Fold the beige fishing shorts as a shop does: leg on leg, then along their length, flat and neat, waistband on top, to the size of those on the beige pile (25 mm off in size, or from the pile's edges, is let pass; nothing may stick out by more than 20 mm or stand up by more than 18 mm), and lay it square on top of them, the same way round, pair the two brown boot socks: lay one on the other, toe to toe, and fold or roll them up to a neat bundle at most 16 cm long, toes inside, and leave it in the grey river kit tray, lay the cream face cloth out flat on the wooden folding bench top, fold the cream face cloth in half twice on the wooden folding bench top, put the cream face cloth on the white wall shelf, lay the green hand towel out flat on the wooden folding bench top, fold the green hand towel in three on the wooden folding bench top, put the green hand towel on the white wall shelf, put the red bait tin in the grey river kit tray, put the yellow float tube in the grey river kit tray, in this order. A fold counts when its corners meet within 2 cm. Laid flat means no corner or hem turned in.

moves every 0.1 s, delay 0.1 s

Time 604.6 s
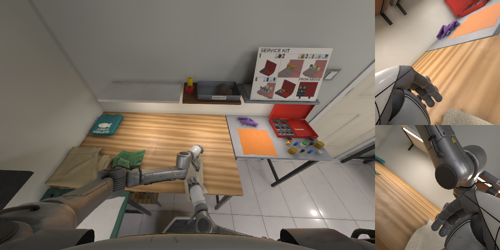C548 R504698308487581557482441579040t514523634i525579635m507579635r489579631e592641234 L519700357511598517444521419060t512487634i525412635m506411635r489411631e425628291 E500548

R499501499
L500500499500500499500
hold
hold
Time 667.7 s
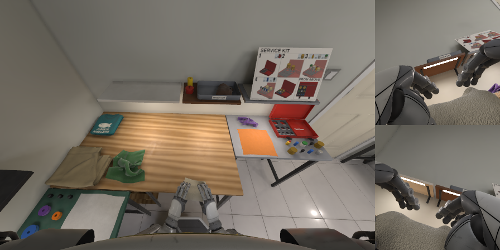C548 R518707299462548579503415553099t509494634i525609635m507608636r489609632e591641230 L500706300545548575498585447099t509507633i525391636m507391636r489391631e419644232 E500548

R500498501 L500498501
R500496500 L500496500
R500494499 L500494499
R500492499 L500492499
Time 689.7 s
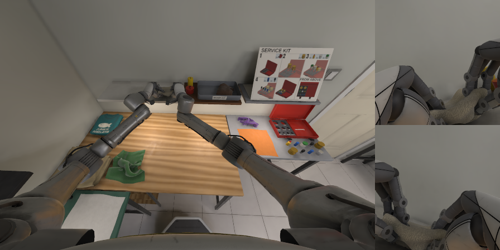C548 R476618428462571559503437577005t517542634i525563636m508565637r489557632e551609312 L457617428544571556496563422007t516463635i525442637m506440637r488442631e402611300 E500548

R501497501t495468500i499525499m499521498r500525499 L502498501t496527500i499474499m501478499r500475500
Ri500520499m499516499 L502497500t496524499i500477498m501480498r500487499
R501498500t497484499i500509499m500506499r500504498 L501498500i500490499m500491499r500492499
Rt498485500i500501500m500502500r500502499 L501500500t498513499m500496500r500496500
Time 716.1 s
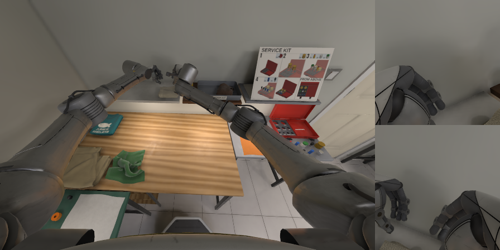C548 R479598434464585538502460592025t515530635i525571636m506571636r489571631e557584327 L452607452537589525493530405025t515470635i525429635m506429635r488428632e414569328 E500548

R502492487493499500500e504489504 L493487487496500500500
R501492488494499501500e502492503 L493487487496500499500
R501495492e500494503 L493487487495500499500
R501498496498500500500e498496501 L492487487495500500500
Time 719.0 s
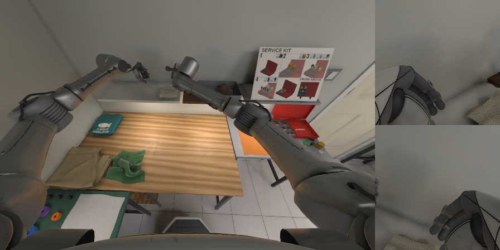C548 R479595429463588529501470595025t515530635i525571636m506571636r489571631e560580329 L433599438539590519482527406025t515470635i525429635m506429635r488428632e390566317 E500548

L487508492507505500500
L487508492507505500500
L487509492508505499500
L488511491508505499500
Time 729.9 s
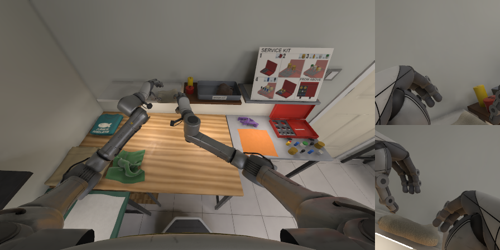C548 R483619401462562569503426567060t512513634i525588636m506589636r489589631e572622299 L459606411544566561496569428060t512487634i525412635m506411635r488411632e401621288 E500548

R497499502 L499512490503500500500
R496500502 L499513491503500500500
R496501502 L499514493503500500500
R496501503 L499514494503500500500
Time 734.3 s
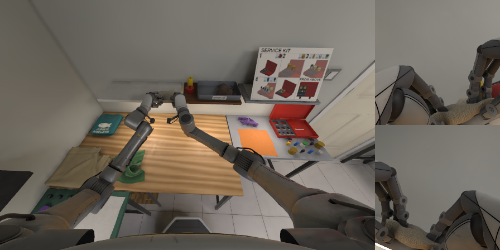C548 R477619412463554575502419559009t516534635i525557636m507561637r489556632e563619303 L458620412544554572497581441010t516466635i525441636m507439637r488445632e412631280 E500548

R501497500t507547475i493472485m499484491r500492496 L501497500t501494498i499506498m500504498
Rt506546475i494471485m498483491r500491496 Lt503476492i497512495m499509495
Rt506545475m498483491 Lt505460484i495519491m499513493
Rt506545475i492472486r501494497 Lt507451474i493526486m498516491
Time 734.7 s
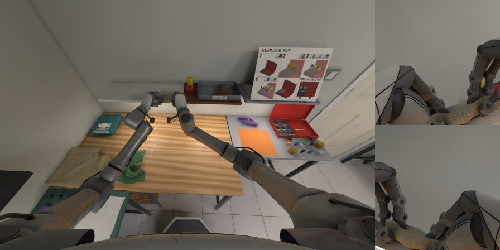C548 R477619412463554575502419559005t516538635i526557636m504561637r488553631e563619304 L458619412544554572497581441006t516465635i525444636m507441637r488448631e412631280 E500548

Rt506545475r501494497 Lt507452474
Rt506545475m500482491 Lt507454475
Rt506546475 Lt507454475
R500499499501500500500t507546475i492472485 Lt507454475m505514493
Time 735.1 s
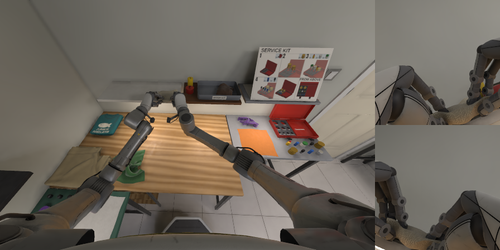C548 R477619412463554575502419559004t516538635i526556636m510560636r489552631e563619304 L458619412544554572497581441003t516462635i526444636m501443635r488450631e412631280 E500548

Rt507546475e500496504 Lt507454475
Rt507546475 Lt507454475
Rt507546475 Lt507454475i493527487m497516492
Rt507546475 Lt507454475
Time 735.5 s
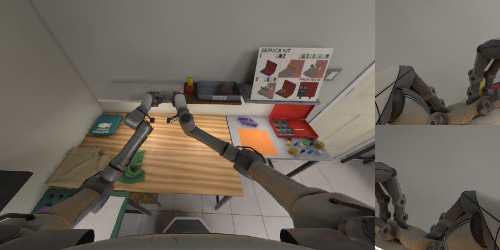C548 R477619412463554576502419559004t516538635i526556636m510560636r489552631e563618304 L458619412544554572497581441003t516462635i526444636m509441636r488449631e412631280 E500548

Rt507546475i492471485 Lt507454475
Rt507546475 Lt507454475i493528486
R501499499t507546475 Lt507453475
R501497500499500500500t507546475 L501497501t507453475
R501495501t507546475 L501495502499500500500t507453475
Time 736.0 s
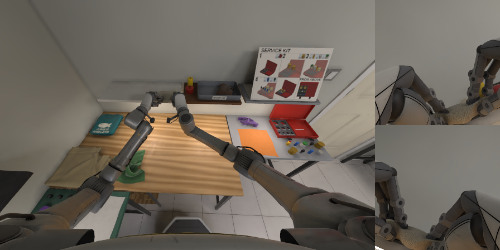C548 R477619412463554576502419559004t516538635i526556636m510560636r489552631e563618304 L458619412544554572497581442002t516462635i525444636m501443636r488450631e412631280 E500548

R501491503498500500500t507546475 L501491504498500500500t507453475
R501488505497500500500t507546475 L501488505497499500500t507453474
R500486506497500501500t507546475 L502487506496499500500t507453474
R500486506497500501500t507546475 L502487506496500500500t507453474
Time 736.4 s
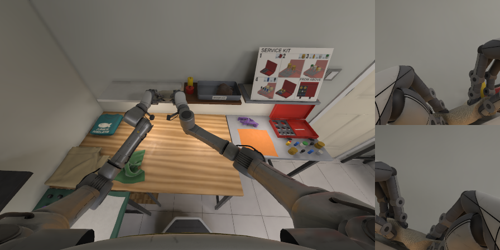C548 R478616414462556574502421561004t516538635i526556636m510560636r489550630e563617305 L458616414544555570497579439002t516462635i525443636m501444636r488450631e411629282 E500548

R501486506497500500500t507546475 L501486506497500500500t507453474
R502486507497501500500t507546475 L501486506497500501500t507453474
R501485507497501500500t507546475 L501486507497500501500t507453474
R501486506497500500500t507546475 L501486507496500500500t507453474
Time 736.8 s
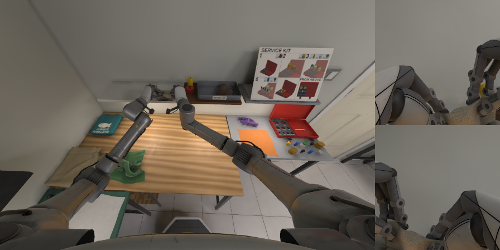C548 R477611417462559571503424565004t516538635i526556636m510560636r489550630e562614308 L459611417544559568497576435002t516462635i525443636m501444636r488450631e408624288 E500548

R501486506497500500500t507546475 L501486507496500500500t507453474
R501487507497500500500t507547475 L501487506497500500500t507453474
R501487507497500500500t507547475 L501487506497500500500t507453474
R502486507497500500500t507547475 L502487507497500501500t507453474
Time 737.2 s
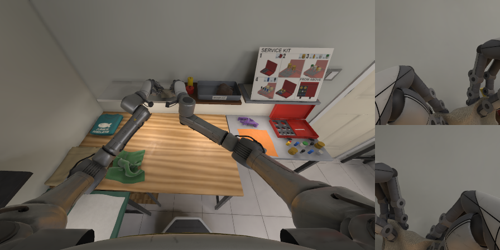C548 R477606420462563568503427569004t516538635i526556636m510560636r489550630e561610312 L459606421544562564497573432002t516462635i525443636m501444636r488450631e405619293 E500548

R502487507497500500500t507547475 L501486507497500501500t507453474
R501487507497500500500t507547475 L501486507497500500500t507453474
R501487507496501500500t507547474 L501487507496500500500t507453474
R501487507496501500500t507547474e498483512 L501487508496500500500t507453474e495481516
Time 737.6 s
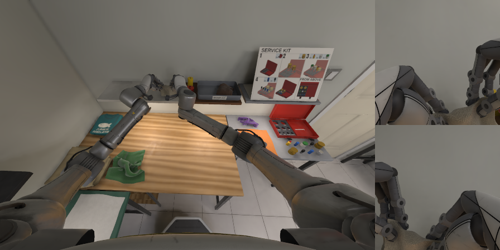C548 R477601424462566565503431572004t516538635i526556636m510560636r489550630e561605316 L459601424544565562496570428002t516462635i525443636m501444636r488450631e403613298 E500548

R502487507497500500500t507547474 L501488508497500501500t507453474e496481515
R502487508498500500500t507547474 L501487508497500501500t507453474e498482515
R501487508497500500500t507547474 L502487508497500500500t507453474e499483514
R501488508497500500500t507547474 L501488508497500500500t507453474
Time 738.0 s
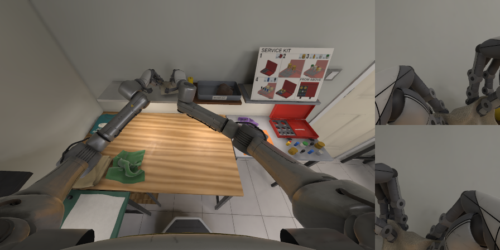C548 R477596428462569562503434575004t516538635i526556636m510560636r489549630e561598320 L459596428544569558496566425002t516462635i525444636m501444636r488450631e401606303 E500548

R501486508497500500500t507547474 L501487508497500500500t507453474
R502487508497500501500t507547474 L501487508497500500500t507453474
R502487508498500500500t507547474 L501488509497500501500t507453474
R502488509498500500500t507547474 L502488509497500501500t507453475
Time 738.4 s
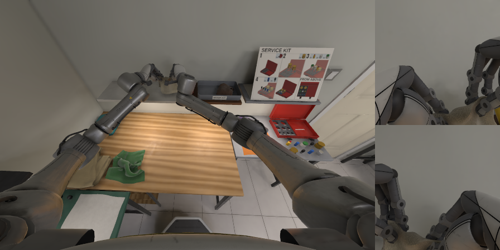C548 R477592432462571559503438578004t516538635i526556636m510560636r489549630e559592323 L459592432544571555496563422002t516462635i525444636m501444635r488450631e400599308 E500548

R501489509497500500500t507547474 L502489509497499500500t507453475
R501490509497500500500t507547475 L501490509497499500500t507453474
R501491510497501500500t507547475 L501490509498500500500t507453474
R502491510t507547474 L501491510498500500500t507453474
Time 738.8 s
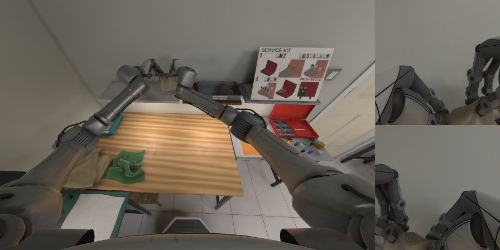C548 R477588436462574556503441581004t516538635i526556636m510560636r489549630e557587326 L459588436543574552496559420002t516462635i525444636m501444635r488450631e401593313 E500548

R502492510498500500500t507547474 L501492510498500501500t507453474
R502493510t507547474 L502492511498500501500t507453474
R502493511498500500500t507547474 L502493511t507453474
R502493511t507547474 L502494511499500500500t507453474
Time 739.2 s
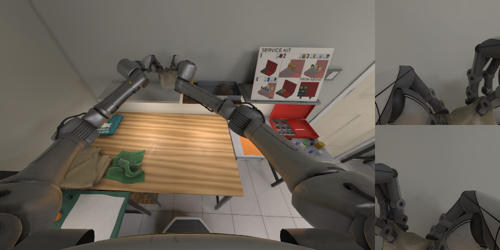C548 R477585441462575553503443582004t516538635i526555636m510560636r489549630e554581328 L459585442543575550496557418002t516462635i525444636m501444635r488450631e402586317 E500548

R502494511t507547474 L502494511499500500500t507453474
R502495512499500501500t507547474 L502495512498499500500t507453474
R502496510t507547474 L502495510t507453474
R502496507t507547474 L502497507t507453474
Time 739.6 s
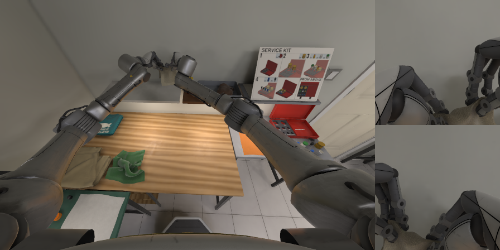C548 R478583447461576552503445583004t516538635i526555636m510560636r489549630e550576330 L459583447543576548496555417002t516462635i525444636m501444635r488450631e406581321 E500548

R502497502500501500500t507547474 L501498503t507453474
R502497499t507547474 Lt507453474
Rt507547474 Lt507453474
Rt507547474 L502498498t507453474
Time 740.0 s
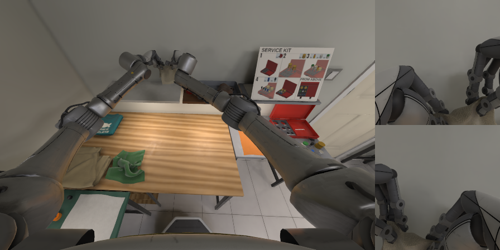C548 R478583449461576552504445584004t516538635i526555636m510560636r489549630e547574330 L459583450543576548496555416002t516462635i525444636m501444635r488450631e408579322 E500548

Rt507547474 Lt507453474
Rt507547474 Lt507453474
Rt507547474 Lt507453474
R501500496t507547474 L502499497t507453474
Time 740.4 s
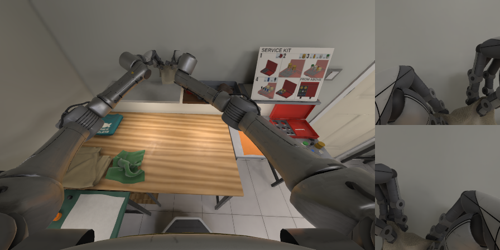C548 R478583449461576552504445584004t516538635i526555636m510560636r489549630e547574330 L459583450543576548496555417002t516462635i525444636m501444635r488450631e408579323 E500548

Rt507547474 Lt507453474
R502499497t507547474 L502499497t507453474
Rt507547474 Lt507453474
Rt507547474 Lt507453474
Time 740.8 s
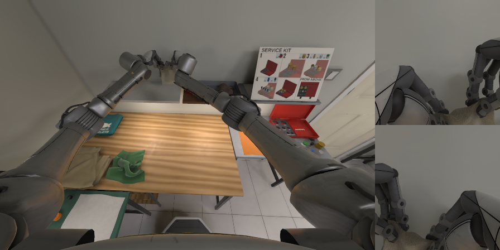C548 R478583449461576552504445584004t516538635i526555636m510560636r489549630e547574330 L459583450543576548496555417002t516462635i525444636m501444635r488450631e408579322 E500548

Rt507547474 Lt507453474
Rt507547474 Lt507453474
Rt507547474 Lt507453474
Rt507547474 Lt507453474
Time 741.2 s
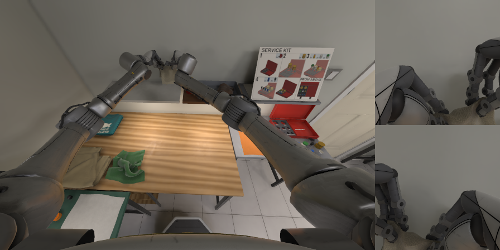C548 R478583449461576552504445584004t516538635i526555636m510560636r489549630e547574330 L459583450543576548496555417002t516462635i525444636m501444635r488450631e408579322 E500548

Rt507547474 Lt507453474
Rt507547474 Lt507453474
Rt507547474 Lt507453474
Rt507547474 Lt507453474
R502500498499500500500t507547474 L502500499t507453474
R501502500t507547474 L502502500499500500500t507453474
R501505501499500500500t507547474 L502505501t507453474
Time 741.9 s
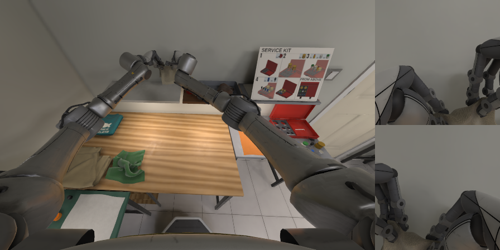C548 R478583449461577551504446584004t516538635i526555636m510560636r489549630e547574330 L459583450543576548496555416002t516462635i525444636m501444635r488450631e408579323 E500548

R501507501499500500500t507547474 L501507501499500501500t507453474
R502508500498500500500t507547474 L501508500498500501500t507453474
R501508499t507547474 L501508500t507453474
R502507498499500500500t507547474 L502507499498500500500t507453474
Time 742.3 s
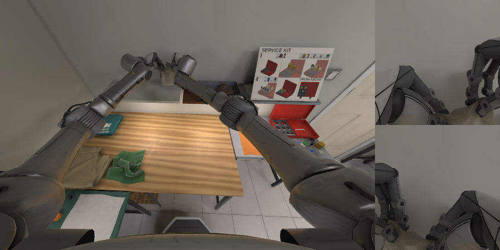C548 R478587451462578550503447585004t516538635i526555636m510560636r489549630e545573330 L459587451543578546496553415002t516462635i525444636m501444635r488450631e409579323 E500548

R502506497498500500500t507547474 L502507497498500500500t507453474
R502505495t507547474 L501505495t507453474
R501504492t507547474e499500501 L501505493498500500500t507453474
R501504490498500500500t507547474 L501503491t507453474
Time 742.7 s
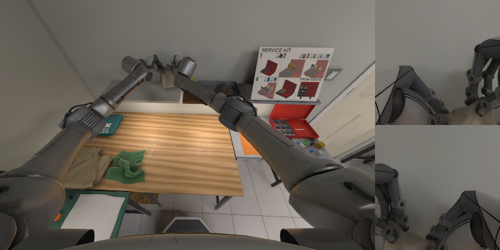C548 R478590450461579548503449586004t516538635i526555636m510560636r489549630e544574329 L459590450543578545496551414002t516462635i525444636m501444635r488450631e409580323 E500548

R501503489t507547474 L501503489t507453474
R501504488498500501500t507547474 L500503488499500500500t507453474
R500504487t507547474 L500504488498500500500t507453474
R500503488499500500500t507547474 L501504489t507453474
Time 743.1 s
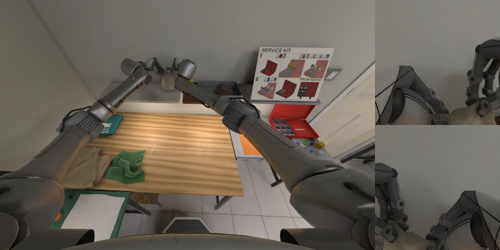C548 R477592446461579546504451587004t516538635i526555636m510560636r489549630e549578329 L459592446543579543496549413002t516462635i525444636m502444635r488450631e406583320 E500548

R501504490499500500500t507547474 L501504489t507453474
R502505491499500500500t507547474 L501504490499500500500t507453474
R501504490499500500500t507547474 L501504491t507453474
R501504490t507547474 L501505490t507453474
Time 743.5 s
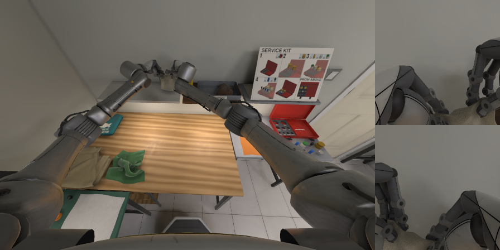C548 R477594443461580546504452588004t516538635i526555636m510560636r489549630e551580328 L459594443543580543496549413002t516462635i525444636m502444635r488450631e405586319 E500548

R500505490499500500500t507547474 L501505490499500500500t507453474
R500505490t507547474 L501505491t507453474e496499499
R500504490t507547475 L501504491t507453474e496499499
R501504492499500500500t507547475 L500503492499501501500t507453474e499501499
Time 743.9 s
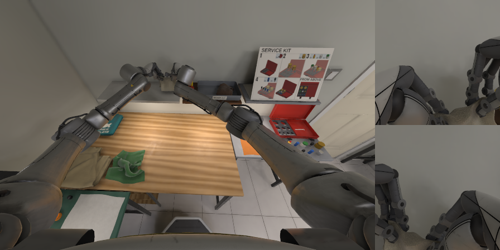C548 R477597439462580545504452588004t516538635i526555636m510560636r489549630e553584327 L458597439543580542496548412002t516462635i525444636m502444635r488450631e401588316 E500548

R501503494t507547474 L501503493t507453474e501501500
R501501495t507547474 L502501495t507453474
Rt507547474 L502500497t507453474
R502499498t507547474 Lt507453474
